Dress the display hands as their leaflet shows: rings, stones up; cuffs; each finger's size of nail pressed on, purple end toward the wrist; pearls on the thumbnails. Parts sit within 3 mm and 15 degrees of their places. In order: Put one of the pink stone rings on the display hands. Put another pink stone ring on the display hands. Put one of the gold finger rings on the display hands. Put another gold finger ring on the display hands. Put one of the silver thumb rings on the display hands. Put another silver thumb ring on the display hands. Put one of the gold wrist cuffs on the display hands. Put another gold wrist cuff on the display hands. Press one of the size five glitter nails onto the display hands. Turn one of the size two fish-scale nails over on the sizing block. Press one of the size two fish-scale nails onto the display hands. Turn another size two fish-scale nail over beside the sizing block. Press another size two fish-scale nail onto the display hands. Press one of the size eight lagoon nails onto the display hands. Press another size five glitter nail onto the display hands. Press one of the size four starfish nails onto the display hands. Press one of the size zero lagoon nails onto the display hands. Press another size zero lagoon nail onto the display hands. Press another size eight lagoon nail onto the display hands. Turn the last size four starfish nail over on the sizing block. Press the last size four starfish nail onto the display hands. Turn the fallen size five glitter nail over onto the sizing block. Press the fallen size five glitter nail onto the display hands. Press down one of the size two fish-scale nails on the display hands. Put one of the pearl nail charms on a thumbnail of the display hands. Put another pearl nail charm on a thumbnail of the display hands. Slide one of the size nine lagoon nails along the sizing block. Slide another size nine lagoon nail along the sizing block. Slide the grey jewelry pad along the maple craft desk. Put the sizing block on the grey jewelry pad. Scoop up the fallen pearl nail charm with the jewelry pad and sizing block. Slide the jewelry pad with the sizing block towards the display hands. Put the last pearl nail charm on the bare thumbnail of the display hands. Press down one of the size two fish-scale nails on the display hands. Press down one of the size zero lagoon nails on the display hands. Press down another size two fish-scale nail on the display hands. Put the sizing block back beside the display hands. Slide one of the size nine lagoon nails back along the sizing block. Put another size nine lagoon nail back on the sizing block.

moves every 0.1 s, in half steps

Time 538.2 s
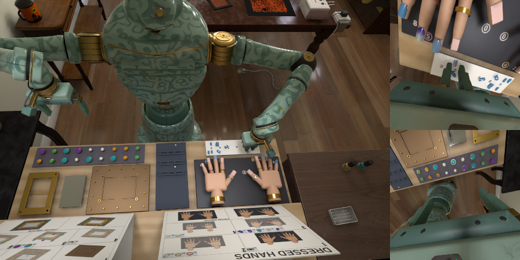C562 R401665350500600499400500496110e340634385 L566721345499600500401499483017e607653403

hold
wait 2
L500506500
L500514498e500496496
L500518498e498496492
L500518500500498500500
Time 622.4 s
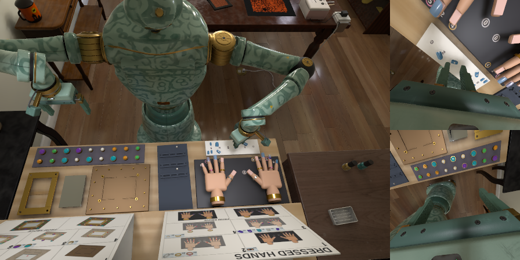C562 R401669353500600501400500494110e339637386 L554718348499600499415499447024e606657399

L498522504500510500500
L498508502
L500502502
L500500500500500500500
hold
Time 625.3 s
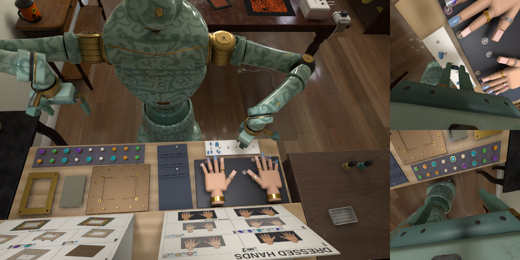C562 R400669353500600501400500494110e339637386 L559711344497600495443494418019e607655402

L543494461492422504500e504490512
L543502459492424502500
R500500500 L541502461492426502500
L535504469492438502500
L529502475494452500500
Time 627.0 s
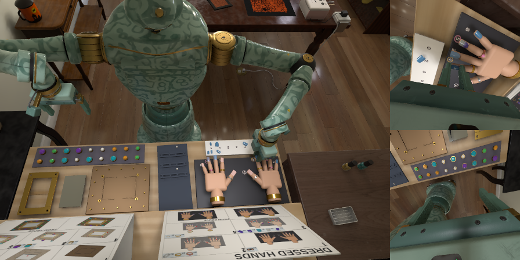C562 R401669353500600501400500494110e339637386 L571715332501599486518486403019e607655403

L500500502500500500504
hold
hold
hold
L500494500508500502500
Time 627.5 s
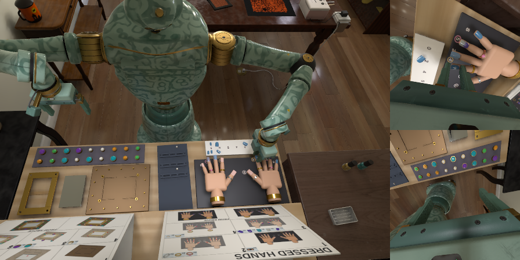C562 R401669353500600501400500494110e339637386 L571715332501599486518486403023e607655403

L500488500516500502500
L498488500518500503500
L498492502516500504500
L500496502510500502500
hold
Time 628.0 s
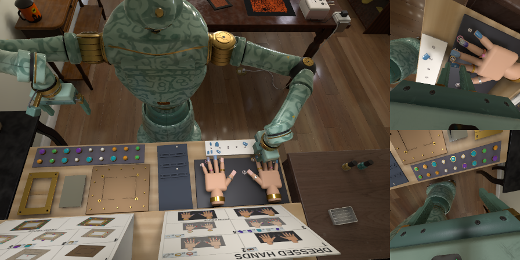C562 R401669353500600501400500494110e339637386 L571713332499600499518500402023e605654397

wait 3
L500500502
hold
hold
L500500500500500500477
hold
hold
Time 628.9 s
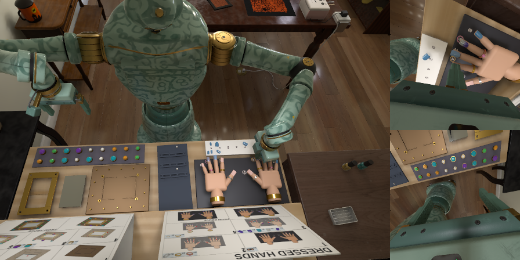C562 R401669353500600501400500494110e339637386 L571713332499600499518500402000e605654397

hold
L500500502
L500502502
L500506500
L500506500
L498506502
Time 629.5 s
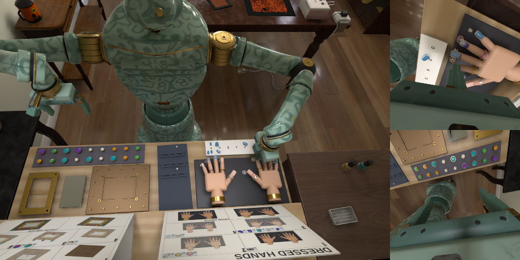C562 R401669353500600501400500494110e339637386 L571714332499600499518500402000e605655397

hold
L500504502
hold
hold
hold
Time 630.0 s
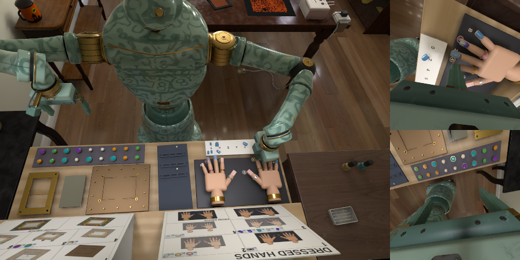C562 R400669353500600501400500494110e339637386 L571714332499600499518499402000e605655397

hold
hold
L498492502
L492482504500500500527
L468478517500504500500
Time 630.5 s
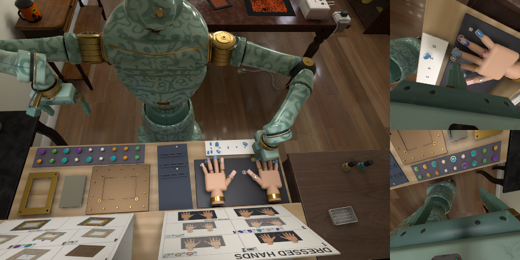C562 R401669353500600501400500494110e339637386 L570712333499600499518499402012e605654397

L441484532500510500500
L421492540500512500500
L413498544500514500500
L409500547500514500500
L409502547502514500500e483492458
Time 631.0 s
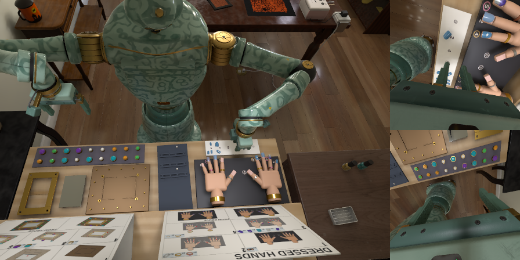C562 R401669353500600501400500494110e339637386 L548710345500600499506499400027e604654393

L413510544502516500500e481492453
L421518540500514502500
L447534528502512502500
L472544515502508502500
L488538508500504502500
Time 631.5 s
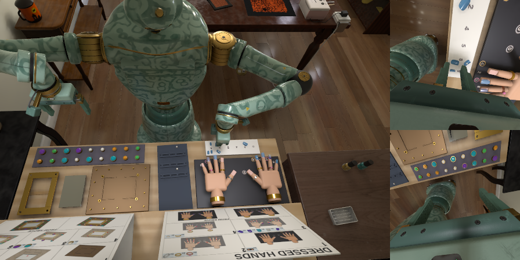C562 R401669353500600501400500494110e339637386 L533719352499600500495500400027e599656382

L496524504500504500500
L498510502500502500500
hold
hold
hold
hold
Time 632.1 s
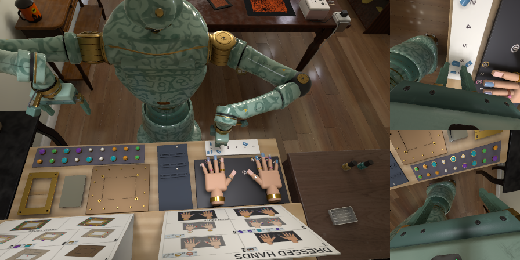C562 R401669353500600501400500494110e339637386 L532721352499600500494500400027e599657381

L500506500
L502514500
L502518500
L500518498
L500516500500502500500
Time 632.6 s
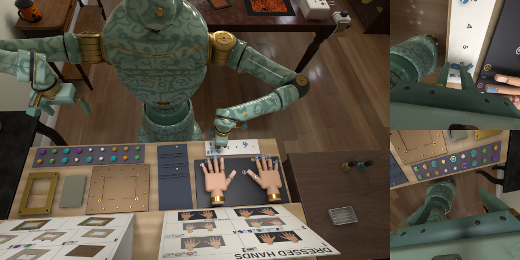C562 R401669353500600501400500494110e339637386 L533725352499600500494500400027e598659381

L500510500
L500504502
hold
hold
L500500500500500500492
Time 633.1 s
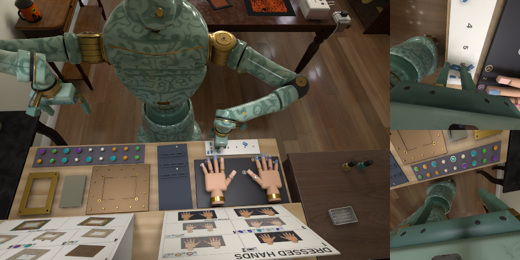C562 R401669353500600501400500494110e339637386 L533726352499600500493500400027e598660381

hold
hold
hold
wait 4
L500488502
L500474500500504500500
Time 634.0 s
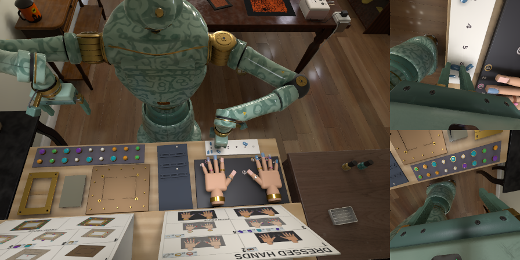C562 R401669353500600501400500494110e339637386 L533724352499600500493500400021e598660381

L502456498500522500500
L506446494502544498500
L510446488504564498500
L515452482506576496500
L525468471504580494500
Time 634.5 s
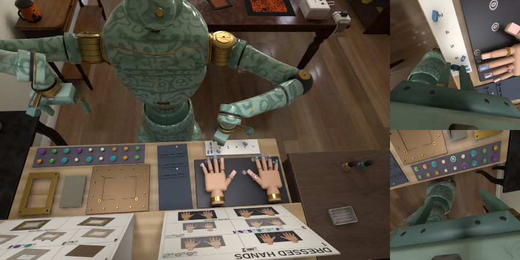C562 R401669353500600501400500494110e339637386 L536711348502600502443503418021e598654381

L533484459502582494500
L541496453502582492500
L545500449500582492500
L545502449500582492500
L545502449500582492500
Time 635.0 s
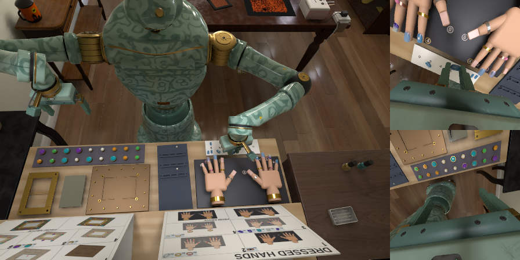C562 R401669353500600501400500494110e339637386 L547710335509600498402509482021e598657381

L545502449500580492500
L545502449500580492500
L543502449500580492500
L541502453498576494500
L533502461498562496500
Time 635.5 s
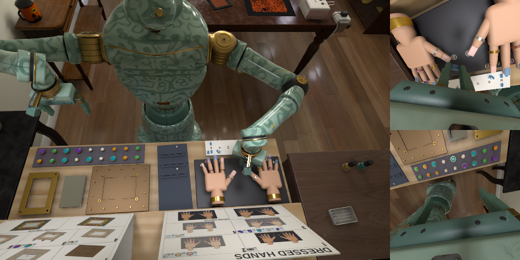C562 R401669353500600501400500494110e339637386 L558711321511599490415515551021e598662382

L527500469498548496500
L517500480498534496500
L512500488500520496500
L506498496500510498500
hold
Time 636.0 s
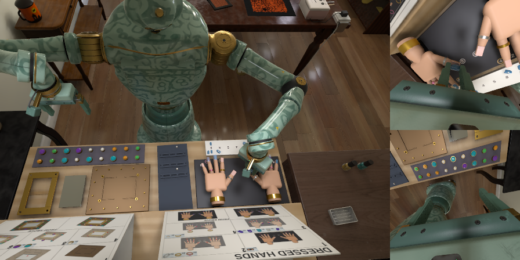C562 R401669353500600501400500494110e339637386 L562711317511599487430517569021e598664382

L500500500
hold
hold
hold
L500506502
L500514504
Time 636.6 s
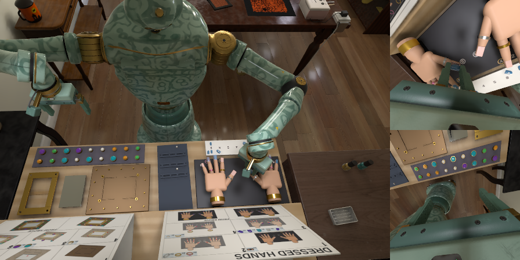C562 R401669353500600501400500494110e339637386 L562712317511599487430517569021e598664382

L500514504
L500510502
hold
L500502500500500500503
hold
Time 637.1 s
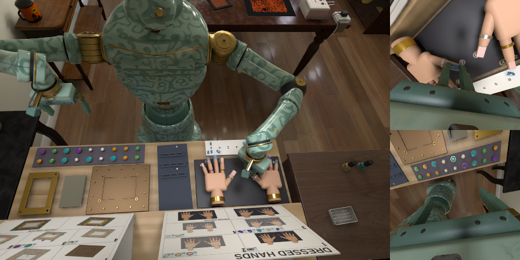C562 R401669353500600501400500494110e339637386 L562714317511599487430517569022e598665383

hold
hold
hold
hold
L498494502500500502500
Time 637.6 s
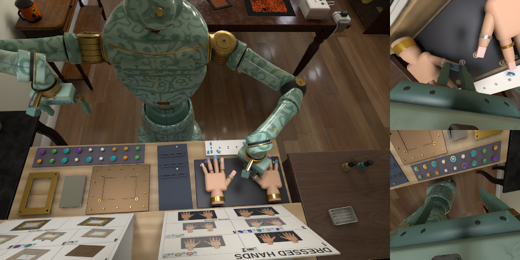C562 R401669353500600501400500494110e339637386 L562714317511599487430517569024e598665383

L498490502504500504500
L500488502510500512500
L500492502517500518500
L500494500514500516500
L500496500510500510500
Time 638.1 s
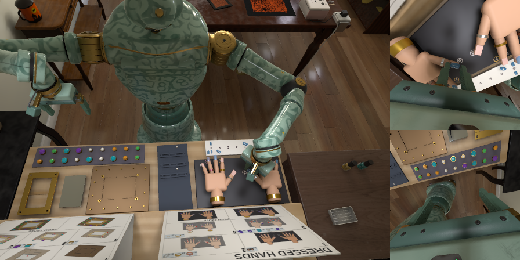C562 R401669353500600501400500494110e339637386 L562712317501600497429503570024e598664381

hold
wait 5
L500500500
hold
hold
L500500502502500500475
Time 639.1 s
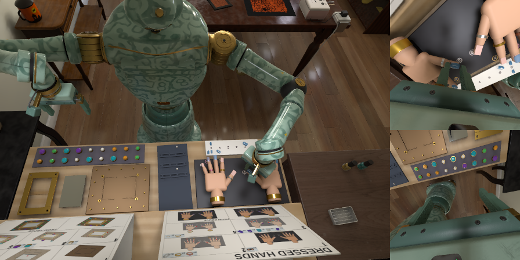C562 R401669353500600501400500494110e339637386 L562712317499600499429500570024e598664381

hold
L500498500
hold
hold
L500502502
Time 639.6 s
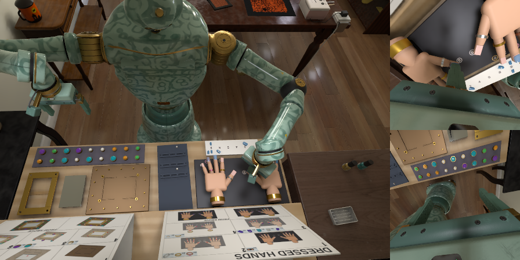C562 R401669353500600501400500494110e339637386 L562712317499600500429500570000e597664381

L500506502
L500508502
L500506500e502496502
hold
hold
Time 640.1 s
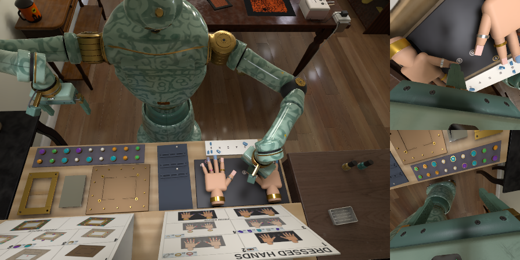C562 R400669353500600501400500494110e339637386 L562713317499600500429500570000e598663381

hold
hold
hold
hold
L500490504
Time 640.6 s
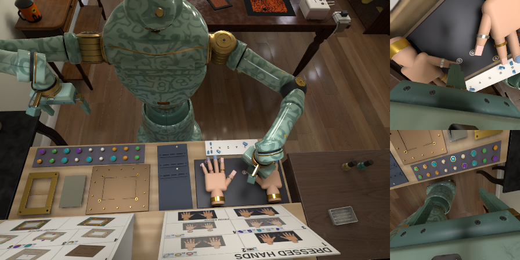C562 R400669353500600501400500494110e339637386 L562713317499600500429500570000e598663381

L500480512500498500527
L503478540498492500500
L506488574500486500500
L507496596500484500500
L507502606500482500500
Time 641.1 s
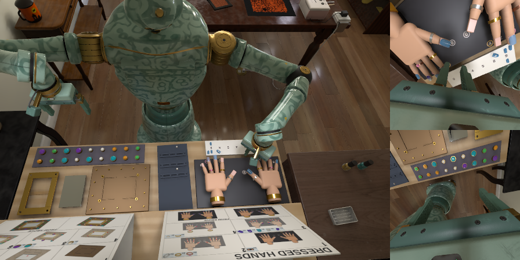C562 R401669353500600501400500494110e339637386 L563710334500600498422501563027e603660392

L507508606502482502500
L505514600502482502500
L504532570502486500500
L501548538502490500500
L501542518502494500500
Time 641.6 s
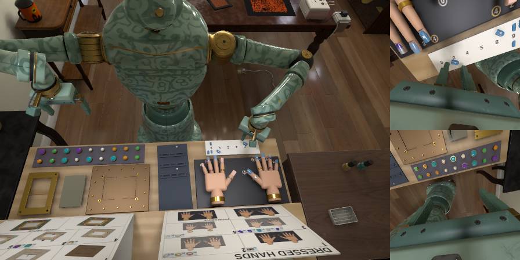C562 R401669353500600501400500494110e339637386 L564718353500600499415500552027e608657410

L500526508
L500512504500498502500
hold
L500500500500500500500
hold
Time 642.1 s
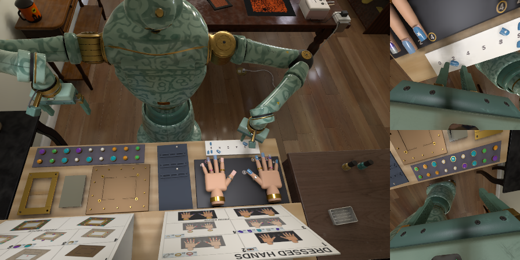C562 R401669353500600501400500494110e339637386 L564721353499600499414500551027e608658411

hold
L500504500
L500512500500502500500
L500518500
L502518500
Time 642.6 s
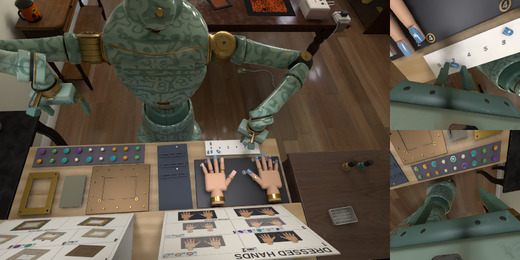C562 R401669353500600501400500494110e339637386 L564724353499600500414500552027e608659410

L500516500
L500510500
L500504502
hold
hold
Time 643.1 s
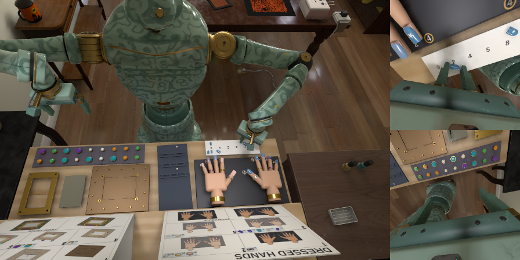C562 R401669353500600501400500494110e339637386 L564726353499600499414500552027e608659410

L500500500500502500492
hold
L500498500500500500500
hold
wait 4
L500488502
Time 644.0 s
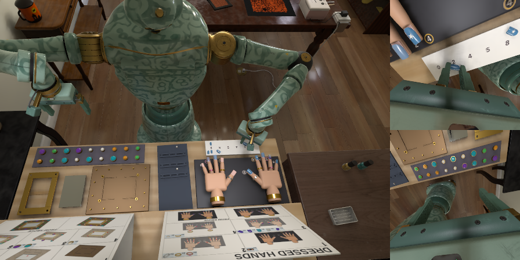C562 R401669353500600501400500494110e339637386 L564726353499600499415500552021e608659410

L500472500500496500500
L498454496500482502500
L494440490502462504500
L485440474502442506500
L477452457500428508500
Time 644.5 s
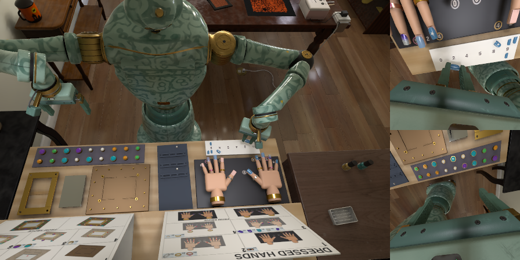C562 R401669353500600501400500494110e339637386 L563713350496600500404497528021e608657408

L470474439500422510500e488502446
L466492429498422510500
L462500423496424508500
L462504425496426508500
L462504427496430508500
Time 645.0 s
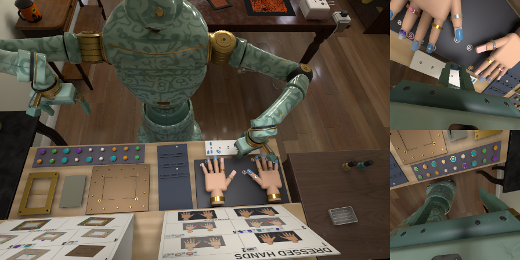C562 R401669353500600501400500494110e339637386 L553710331489599494411488457021e603660392

L466502433496434508500
L472502445496446506500
L479502457496458504500
L485500470496470504500
L492500484498484502500
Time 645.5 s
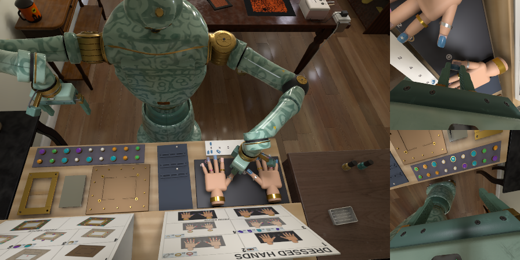C562 R401669353500600501400500494110e339637386 L546711317488598487440482422021e598661381

L496500494498492500500
hold
hold
hold
hold
L500508500
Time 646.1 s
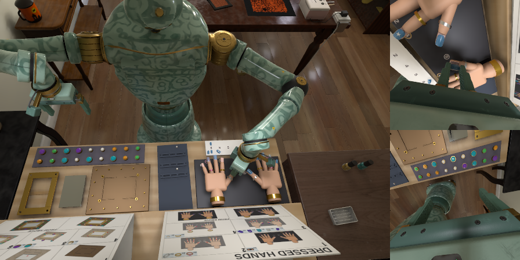C562 R401669353500600501400500494110e339637386 L546711316489598485443482420021e598661381

L502514502
L502514502
L500510502
L500506500
L500502500500500500503
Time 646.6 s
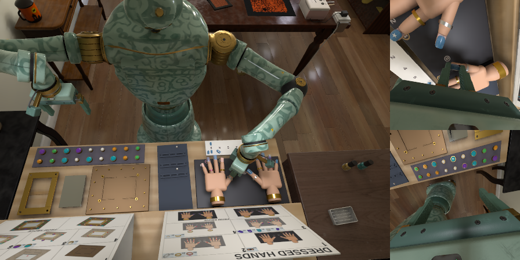C562 R401669353500600501400500494110e339637386 L546714316489598485443482420021e598663381

hold
hold
hold
hold
hold
L500494502502500500500
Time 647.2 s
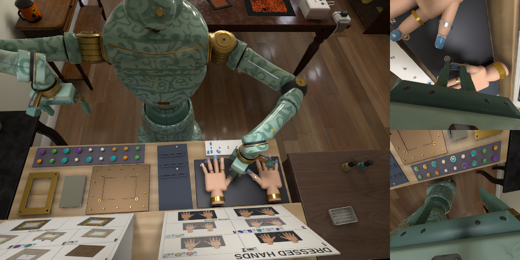C562 R401669353500600501400500494110e339637386 L546714316489598486443482420024e598663381

L500490502506500498500
L500490502512500490500
L500492502518500485500
L500494500518500487500
L500496500512500490500
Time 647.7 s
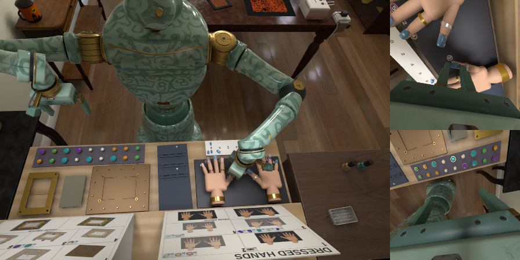C562 R400669353500600501400500494110e339637386 L546712316498600498442497418024e594660374

hold
hold
hold
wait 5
L500500502500500500475
hold
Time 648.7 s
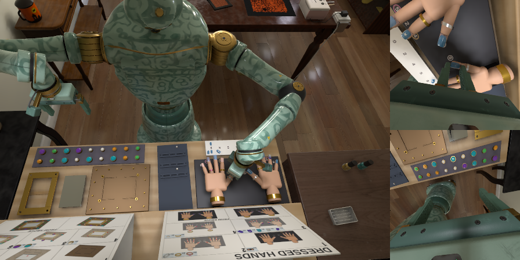C562 R401669353500600501400500494110e339637386 L546712317499600499442499418007e593660373

hold
hold
hold
L500502500
L500504500
L500506502
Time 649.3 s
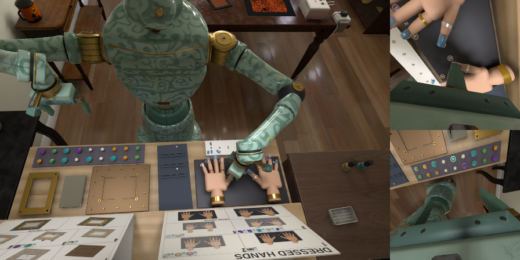C562 R401669353500600501400500494110e339637386 L546713317499600499442499418000e593660373

L500506502
hold
hold
hold
hold
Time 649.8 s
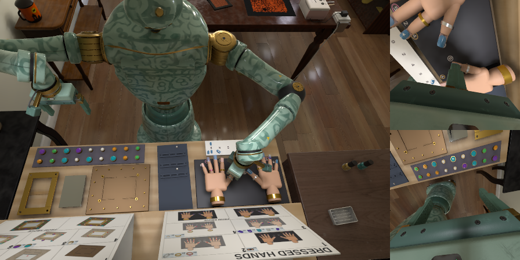C562 R401669353500600501400500494110e339637386 L546713317499600499442499418000e593660373

hold
hold
hold
hold
hold
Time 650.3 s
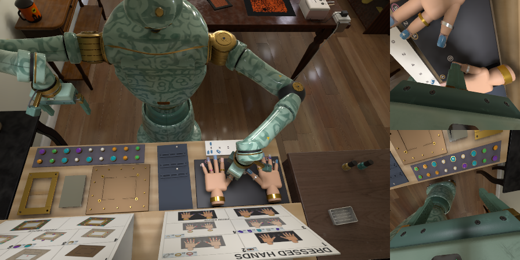C562 R401669353500600501400500494110e339637386 L546713317499600499442499418000e593660373

hold
hold
hold
hold
L498490502
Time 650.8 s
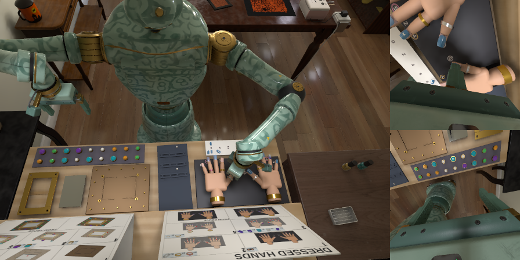C562 R401669353500600501400500494110e339637386 L546713317499600499442499418000e593660373

L492480508500496500521
L473478529500482500500
L453486553500468500500
L438496570500460500500
L430502576502454500500e496480492
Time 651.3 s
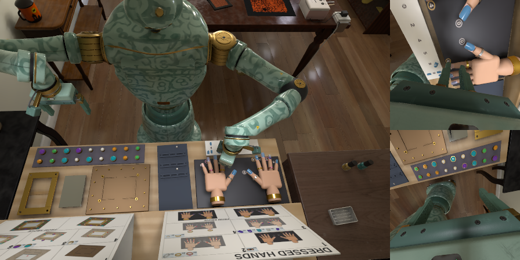C562 R401669353500600501400500494110e339637386 L535710329499600499465499407021e593657373

L430508576502452500500
L436516570502456502500
L455532551500466502500
L477546529500476500500
L488540512502484500500
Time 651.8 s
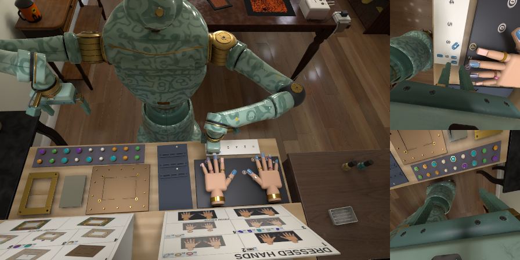C562 R401669353500600501400500494110e339637386 L523718342500600500497500400021e590657370

L494526504502492502500
L498512502500496502500
hold
hold
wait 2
L498506500
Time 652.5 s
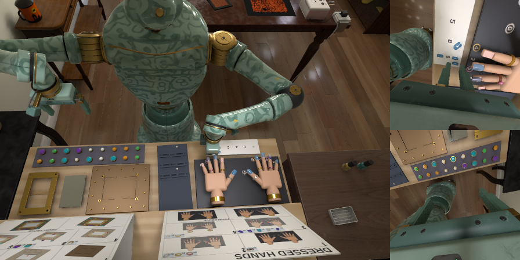C562 R401669353500600501400500494110e339637386 L522721342499600500500500400021e590659370

L498514500
L498518500
L498518500500498500500
L498516502
L498512502
